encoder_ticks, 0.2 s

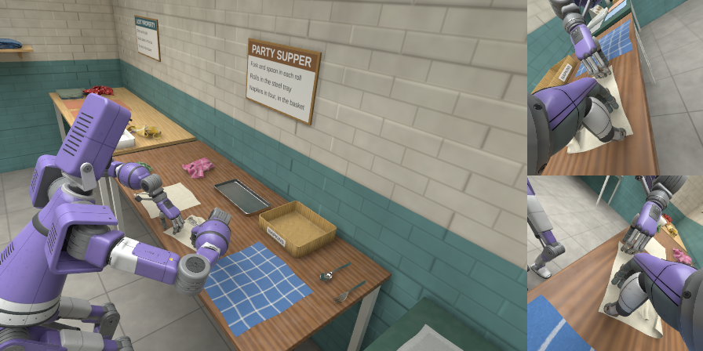R joints 99 47 -73 98 104 -69 -57, 479 -104 25, 1 0 -100, -18 98 0, 42, tips 15 18 125, 21 75 126, 4 76 126, -13 76 122. L joints 98 56 -79 126 71 -54 2, 427 78 25, 1 1 -100, -40 92 0, 42, tips 15 -18 124, 21 -75 125, 4 -75 125, -13 -76 121. Torso joints 341. Base. Camera -7 -1060 937, 57 68 -46, 79 -61 7
3177,2584,1215,3168,3233,1263,1402,42,15,18,125,21,75,126,4,76,126,-13,76,122,3162,2686,1152,3478,2861,1438,2075,42,15,-18,124,21,-75,125,4,-75,125,-13,-76,121,341,0,0,2048

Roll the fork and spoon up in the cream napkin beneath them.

3167,2584,1213,3167,3228,1270,1397,42,15,19,125,21,75,126,3,76,125,-12,76,121,3152,2684,1148,3474,2849,1446,2074,43,15,-17,124,21,-76,126,4,-74,125,-13,-76,121,341,0,0,2048
